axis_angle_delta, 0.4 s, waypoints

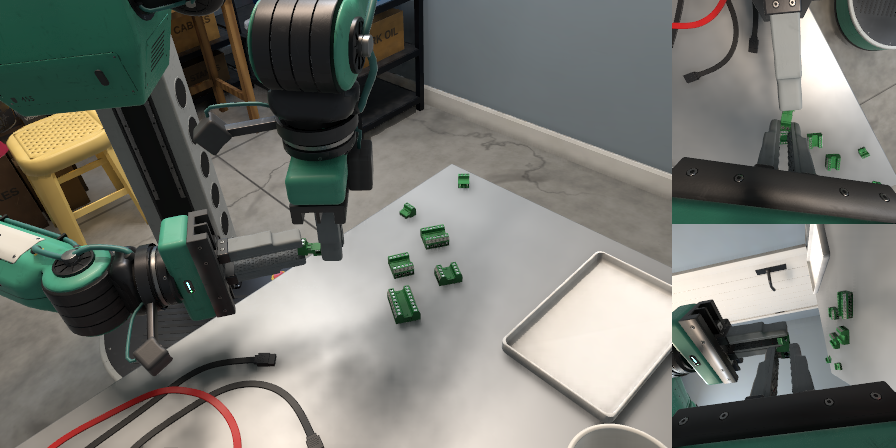R 549 419 114, -19 98 0, -1 0 -100, 14. L 549 462 118, -1 -3 -100, -100 7 1, 10. Camera 939 515 473, -76 -9 -64, -2 99 -12

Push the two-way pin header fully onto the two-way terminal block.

right position: -0.1 0.4 0.1; rotation: 0.76 -0.57 -0.31 0.4; gripper: 0.0
left position: -0.1 -1.4 -0.3; rotation: -0.97 0.14 -0.18 2.4; gripper: 0.0
